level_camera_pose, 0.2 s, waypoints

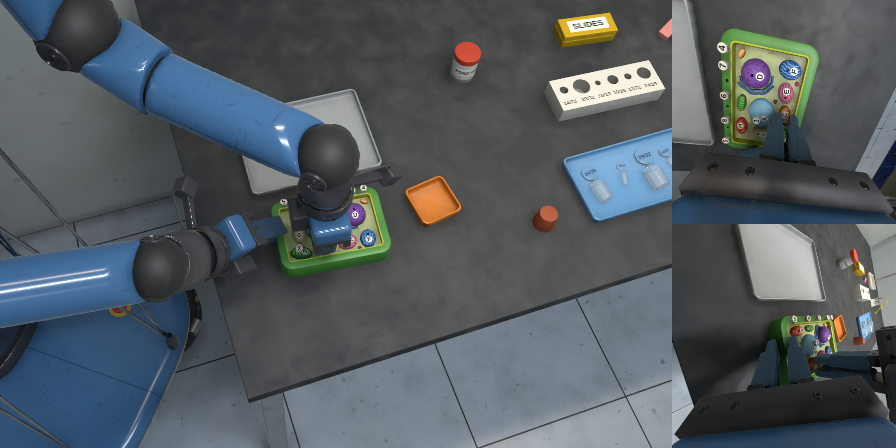R -58 967 475, 56 63 54, 67 -73 15, 16. L 19 954 454, 1 100 0, 21 0 -98, 9. Camera 1004, 3 89 45, 100 -4 0
R486742369556563554567427515016 L505739364501600500521500402009

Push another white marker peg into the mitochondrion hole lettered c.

R485744369554564554569429515014 L505741364500600500521500402006
